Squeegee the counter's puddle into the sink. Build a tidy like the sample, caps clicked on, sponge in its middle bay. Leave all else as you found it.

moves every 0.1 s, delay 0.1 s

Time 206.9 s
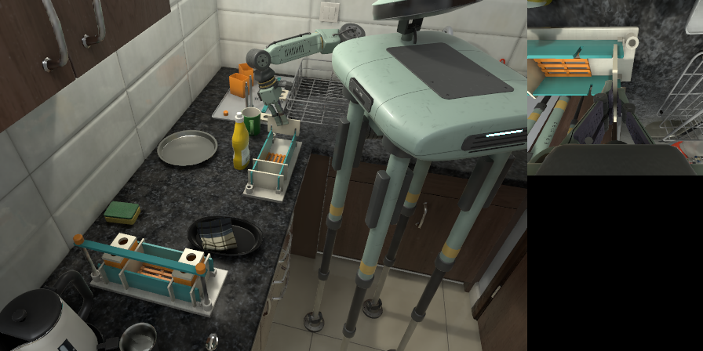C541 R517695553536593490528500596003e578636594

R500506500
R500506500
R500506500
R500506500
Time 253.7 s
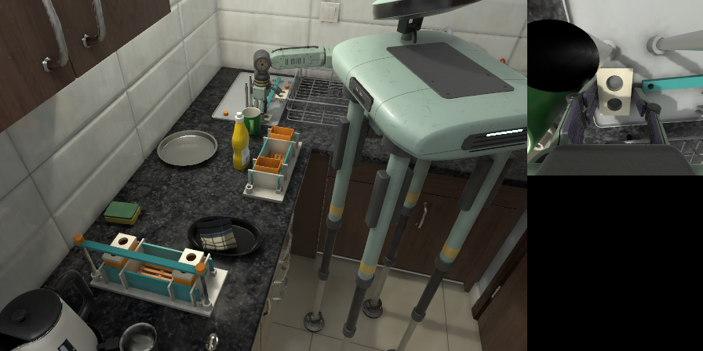C541 R498721606500600500534500594059e588656600

hold
R500500499
hold
hold
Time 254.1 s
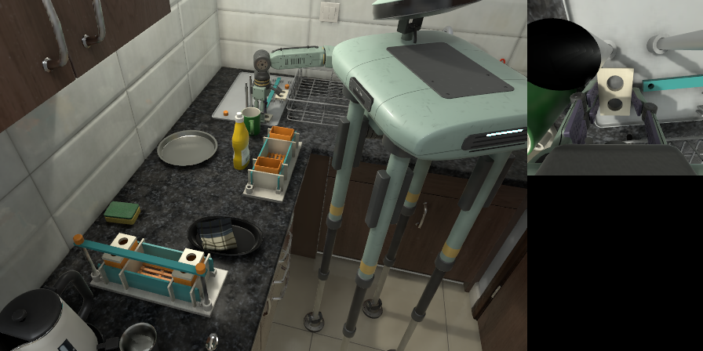C541 R498721606500600500534500594051e588656600

hold
hold
hold
hold
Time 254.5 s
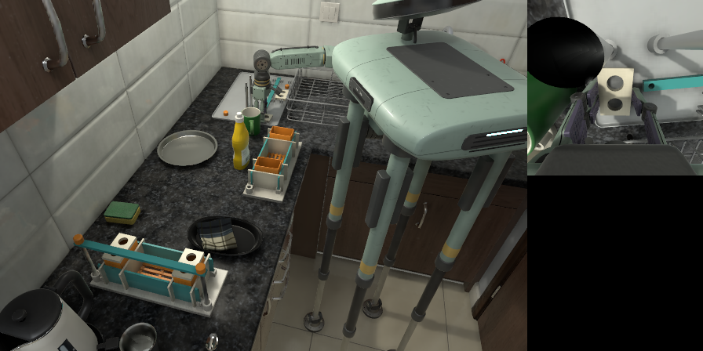C541 R498721605500600500534500594051e588656600

hold
hold
hold
hold
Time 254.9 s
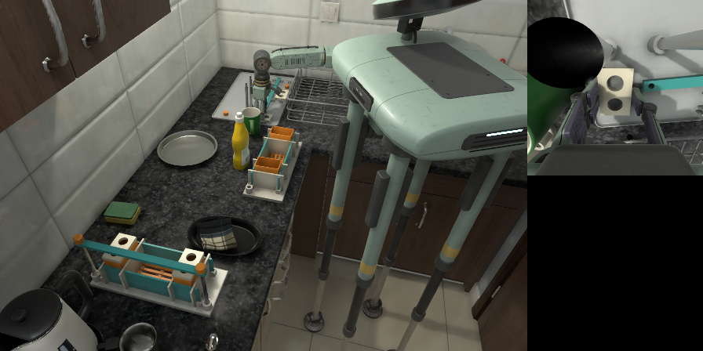C541 R498721605500600500534500594050e588656600

R500498500
R500495500
R500485500
R500473500
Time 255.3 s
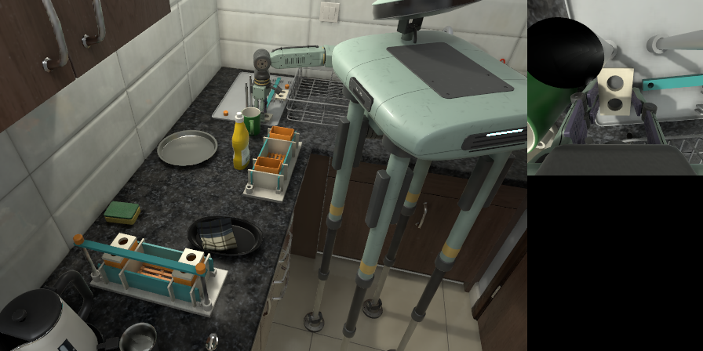C541 R498720605500600500534500594050e588656600

R501458498e499480496
R503449494e501473494
R508446483500499500500e506470492
R513452472e511473492
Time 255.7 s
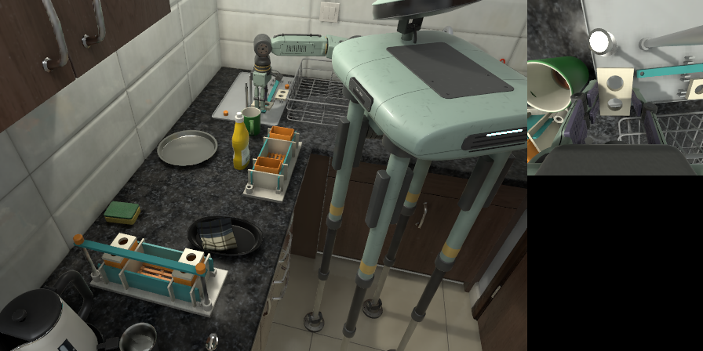C541 R499700603500600500534500594050e590645598

R520467458e517480493
R523484448499499499500e519486494
R522497443499498499500e516490495
R519500440e510492496
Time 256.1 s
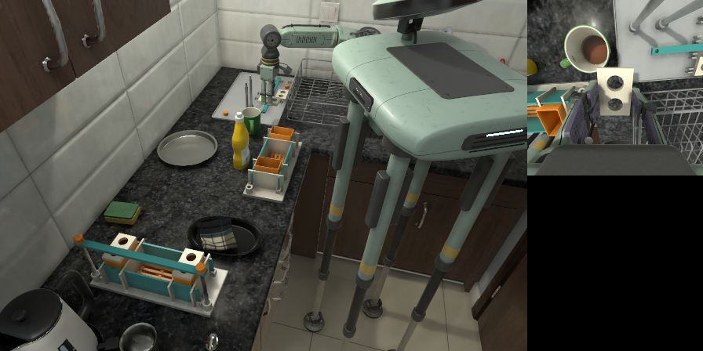C541 R507691586500600501532499595050e595639596

R514502438499499500500e500499500
R510502436499499500500e488508504
R505502437499498499500
R501502436
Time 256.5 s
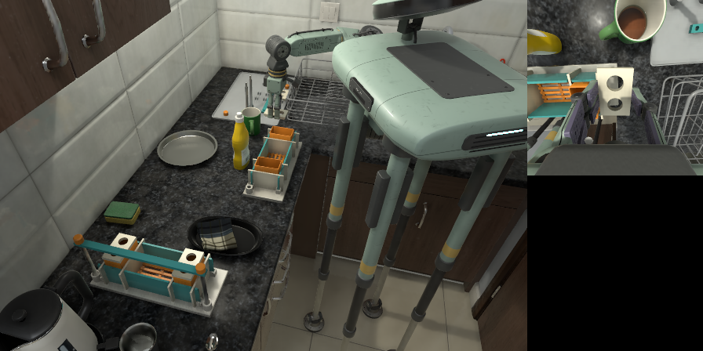C541 R512691561499600501531499595050e596638595

R496501436499499500500e459499499
R492501436499499500500e450502498
R488502438499498500500e443502494
R485502439e438504489
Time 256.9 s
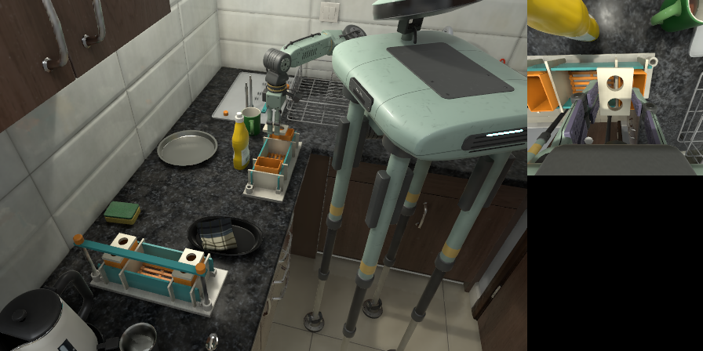C541 R510691535500600501529499596050e580637595

R483502443
R483501450499499500500e446503482
R486500461e455509485
R490501473e468510489
